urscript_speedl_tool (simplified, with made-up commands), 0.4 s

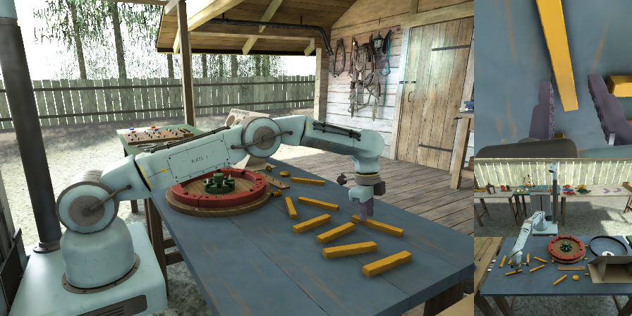R 376 376 769, 9 99 -10, -73 0 -69, 33. Base. Camera 413, -1 25 97, 100 3 0

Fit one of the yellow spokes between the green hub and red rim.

speedl(in_tool([0.002, 0.005, 0.039, -0.01, 0.00, 0.02]), a=5)
rq_move(251)
set_base([0.000, 0.000, 0.000])
